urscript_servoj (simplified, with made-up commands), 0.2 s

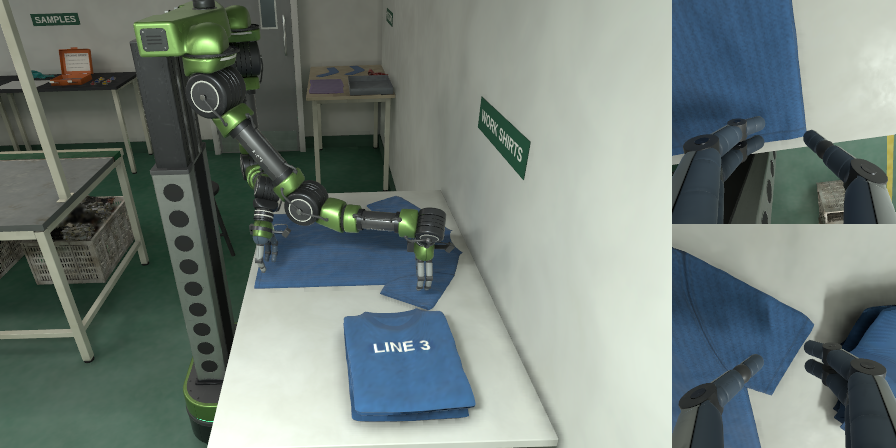R joints 19 33 60 39 -104 77, 628 -339 78, 0 0 -100, 0 -100 0, 44, tips 0 -31 145, 12 30 147, -12 30 147. L joints -75 1 105 20 -71 150, 162 -219 77, 0 0 -100, -26 -97 0, 42, tips 0 30 145, 12 -29 147, -12 -29 147. Torso joints 676. Base. Camera 373 -1507 927, 1 87 -49, 100 -2 -3
right: servoj([0.3323, 0.5706, 1.0505, 0.6797, -1.8200, 1.3461])
right: rq_move(166)
right: set_thumb([0.000, -0.031, 0.145])
right: set_index([0.012, 0.030, 0.147])
right: set_middle([-0.012, 0.030, 0.147])
left: servoj([-1.3120, 0.0154, 1.8321, 0.3437, -1.2344, 2.6110])
left: rq_move(170)
left: set_thumb([0.000, 0.030, 0.145])
left: set_index([0.012, -0.029, 0.147])
left: set_middle([-0.012, -0.029, 0.147])
set_torso([0.676])
set_base([0.000, 0.000, 0.0000])

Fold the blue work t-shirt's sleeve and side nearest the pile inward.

right: servoj([0.3320, 0.5675, 1.0735, 0.6832, -1.8359, 1.3593])
right: rq_move(165)
right: set_thumb([0.000, -0.032, 0.146])
left: servoj([-1.3116, 0.0184, 1.8492, 0.3416, -1.2528, 2.6174])
left: rq_move(169)
left: set_thumb([0.000, 0.030, 0.146])
set_torso([0.656])
